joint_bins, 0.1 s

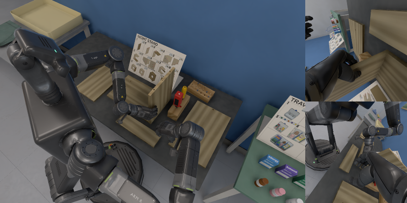R joints 60 64 -60 113 112 -80 -72, 340 -216 243, 5 3 -100, -40 91 1, 45, tips 15 17 124, 21 77 125, 4 77 125, -12 78 122, -27 79 109. L joints 73 16 -119 119 -3 -85 33, 398 5 140, 77 37 -53, -35 93 14, 10, tips 16 -33 124, 20 -59 125, 4 -57 126, -12 -55 122, -28 -55 110. Torso joints 327. Base. Camera 112 -474 1050, 29 48 -83, 86 -51 0

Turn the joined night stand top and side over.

128 128 128 128 128 128 128 120 128 128 128 128 128 128 128 128 128 128 128 128 128 128 128 128 126 128 128 128 127 126 0 128 127 127 128 128 128 128 127 128 128 128 128 128 128 128 128 128 128 128
